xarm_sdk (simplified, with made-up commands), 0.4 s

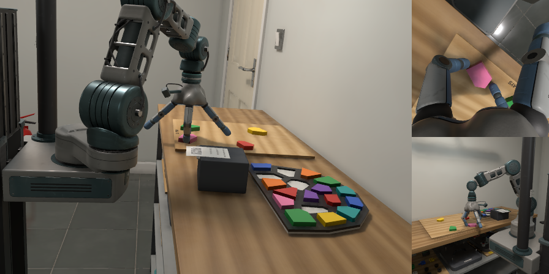R 347 173 35, 0 0 -100, 15 99 0, 68, tips 0 -43 158, 124 0 139, 0 43 158, -124 0 138. Base. Camera 187 -1038 359, 17 95 -26, 98 -15 9
arm.set_servo_cartesian([347.4, 173.4, 34.8, -179.9, 0.1, 171.1])
arm.set_gripper_position(359)
arm.move_thumb(0.0, -43.2, 157.7)
arm.move_index(123.6, 0.0, 138.5)
arm.move_middle(0.0, 43.5, 157.7)
arm.move_ring(-123.7, 0.0, 138.4)
base.move(0.0, 0.0, 0.0)

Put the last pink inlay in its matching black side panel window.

arm.set_servo_cartesian([347.2, 173.2, 33.5, -179.9, 0.1, 171.1])
arm.set_gripper_position(299)
arm.move_thumb(0.0, -37.2, 157.7)
arm.move_index(123.1, 0.0, 139.0)
arm.move_middle(0.0, 37.5, 157.7)
arm.move_ring(-124.0, 0.0, 138.1)
base.move(0.1, 0.0, 0.0)
